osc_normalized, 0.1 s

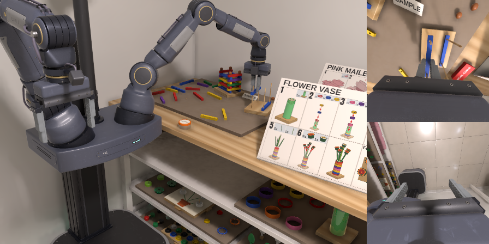R 428 -318 1089, 0 0 -100, 0 -100 0, 110. L 285 671 937, 0 0 -100, 96 27 0, 11. Base. Camera 1147 -650 1426, -65 65 -39, 70 71 0

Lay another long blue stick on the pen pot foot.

[0.000, 0.000, 0.000, 0.000, 0.000, 0.000, -1.00, 0.000, 0.003, -0.070, 0.000, 0.000, 0.000, 0.83, 0.000, 0.000, 0.000]
